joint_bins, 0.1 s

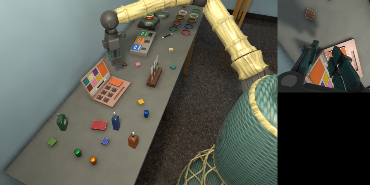R joints 128 42 55 93 -63 -82 -2, 788 -265 118, 0 -1 -100, -68 73 0, 34. Torso joints 423. Camera 395 515 795, 21 -64 -74, -95 -31 0

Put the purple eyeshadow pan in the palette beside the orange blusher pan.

124 129 131 125 125 126 111 79 128
